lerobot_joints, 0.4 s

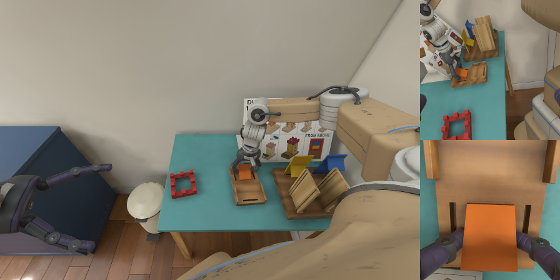R joints 67 50 -91 87 -70 -13 61, 362 -376 45, -2 1 -100, 44 90 0, 44, tips 0 -31 146, 0 30 146. L joints 60 40 -43 104 -77 32 123, 321 83 338, -29 -86 -43, -89 41 -22, 126, tips 0 75 146, 0 -74 147. Torso joints 553. Base. Camera 88 -41 663, 60 -35 -72, -50 -86 0
{"right_j1.pos": 67.2, "right_j2.pos": 50.5, "right_j3.pos": -90.9, "right_j4.pos": 87.4, "right_j5.pos": -70.3, "right_j6.pos": -13.1, "right_j7.pos": 60.5, "right_grip.pos": 35, "right_thumb_x.pos": 0.0, "right_thumb_y.pos": -30.6, "right_thumb_z.pos": 145.6, "right_index_x.pos": 0.0, "right_index_y.pos": 29.6, "right_index_z.pos": 146.5, "left_j1.pos": 59.5, "left_j2.pos": 39.7, "left_j3.pos": -43.1, "left_j4.pos": 103.8, "left_j5.pos": -76.6, "left_j6.pos": 32.3, "left_j7.pos": 123.0, "left_grip.pos": 100, "left_thumb_x.pos": 0.0, "left_thumb_y.pos": 74.6, "left_thumb_z.pos": 146.0, "left_index_x.pos": 0.0, "left_index_y.pos": -74.1, "left_index_z.pos": 146.5, "t1.pos": 552.6, "forward.pos": 0.0, "left.pos": 0.0, "turn_left.pos": 0.0}

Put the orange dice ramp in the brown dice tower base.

{"right_j1.pos": 67.0, "right_j2.pos": 50.3, "right_j3.pos": -90.9, "right_j4.pos": 87.0, "right_j5.pos": -70.1, "right_j6.pos": -13.1, "right_j7.pos": 60.3, "right_grip.pos": 38, "right_thumb_x.pos": 0.0, "right_thumb_y.pos": -34.0, "right_thumb_z.pos": 145.7, "right_index_x.pos": 0.0, "right_index_y.pos": 32.8, "right_index_z.pos": 146.5, "left_j1.pos": 59.5, "left_j2.pos": 39.7, "left_j3.pos": -43.1, "left_j4.pos": 103.7, "left_j5.pos": -76.6, "left_j6.pos": 32.3, "left_j7.pos": 123.0, "left_grip.pos": 100, "left_thumb_x.pos": 0.0, "left_thumb_y.pos": 74.6, "left_thumb_z.pos": 146.0, "left_index_x.pos": 0.0, "left_index_y.pos": -74.1, "left_index_z.pos": 146.5, "t1.pos": 552.5, "forward.pos": 0.0, "left.pos": 0.0, "turn_left.pos": 0.0}
